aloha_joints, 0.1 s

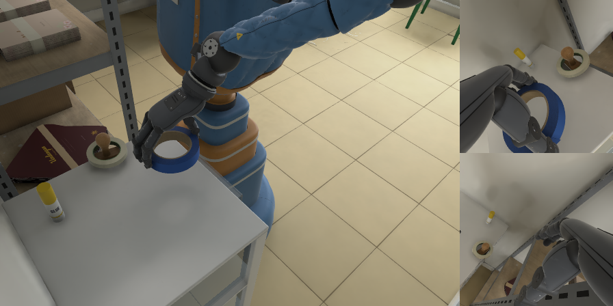R joints 148 5 -96 104 -74 82 -83, 359 69 389, 0 0 -100, 100 0 0, 96, tips 17 -13 122, 29 106 124, 6 107 125, -18 107 121. L joints -26 115 7 138 43 -38 76, 404 310 103, 0 0 -100, -98 21 0, 96, tips 17 12 121, 29 -107 123, 6 -109 123, -18 -104 121. Torso joints 390. Camera 686 777 633, -49 -50 -72, -75 66 5
[-0.461, 2.010, 0.131, 2.403, 0.743, -0.658, 1.325, 1.00, 0.017, 0.012, 0.121, 0.029, -0.107, 0.123, 0.006, -0.109, 0.123, -0.018, -0.104, 0.121, 2.591, 0.080, -1.674, 1.808, -1.292, 1.430, -1.450, 1.00, 0.017, -0.013, 0.122, 0.029, 0.106, 0.124, 0.006, 0.107, 0.125, -0.018, 0.107, 0.121, 0.390]

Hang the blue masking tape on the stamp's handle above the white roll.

[-0.673, 2.165, 0.395, 2.367, 0.763, -0.726, 1.502, 0.92, 0.017, -0.001, 0.124, 0.029, -0.097, 0.126, 0.006, -0.104, 0.124, -0.018, -0.100, 0.122, 2.591, 0.081, -1.673, 1.808, -1.292, 1.430, -1.449, 1.00, 0.017, -0.013, 0.122, 0.029, 0.106, 0.124, 0.006, 0.107, 0.125, -0.018, 0.107, 0.121, 0.390]
